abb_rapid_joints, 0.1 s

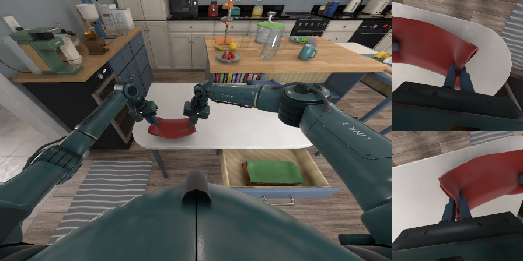R joints 82 7 -102 60 -86 60 -128, 568 23 868, 10 25 -96, -1 97 25, 11. L joints 48 29 -38 75 58 -91 26, 568 208 872, 12 -25 -96, 0 97 -25, 12. Torso joints 415. Base. Head 0 49. Camera 107 0 1340, 66 0 -75, 0 -100 0
T_ROB_R: MoveAbsJ [82.4,7.4,-101.7,59.9,-85.7,60.1,-128.2], vmax, fine, tool0;
T_ROB_R: g_MoveTo 11.2;
T_ROB_L: MoveAbsJ [48.5,29.0,-38.5,75.2,57.7,-90.6,26.4], vmax, fine, tool0;
T_ROB_L: g_MoveTo 11.7;
Set_torso [414.9];
Set_base [0.0,0.0,0.0];
Set_head [0.1,48.8];

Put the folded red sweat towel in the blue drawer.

T_ROB_R: MoveAbsJ [85.0,10.4,-103.1,64.8,-84.6,60.4,-126.5], vmax, fine, tool0;
T_ROB_R: g_MoveTo 6.3;
T_ROB_L: MoveAbsJ [48.9,28.9,-38.3,78.2,57.8,-92.9,29.1], vmax, fine, tool0;
T_ROB_L: g_MoveTo 6.2;
Set_torso [413.4];
Set_base [0.0,-0.1,0.0];
